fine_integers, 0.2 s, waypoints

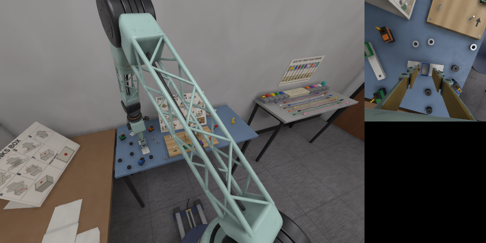R 755 268 57, 0 0 -100, -99 -16 0, 51. Base. Camera 60 184 826, 71 -23 -66, -31 -95 0
75516,26812,5670,-23974,20301,-17,5091,0,0,0

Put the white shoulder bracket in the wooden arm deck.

75516,26812,5070,-23969,20305,-15,5091,-13,-7,-1
